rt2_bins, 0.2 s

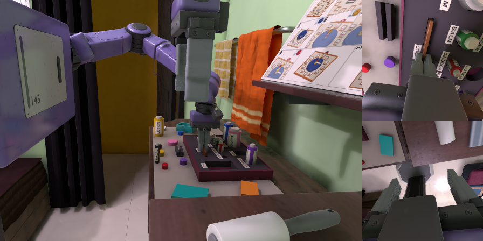R 390 -167 297, 0 0 -100, 0 -100 0, 94. L 515 215 56, 0 0 -100, 100 -1 0, 6. Base. Camera 331 -499 333, 14 96 -25, 99 -14 4

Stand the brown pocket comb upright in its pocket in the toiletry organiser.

0 128 128 128 128 128 128 0 128 128 128 128 128 128 202 128 128 128
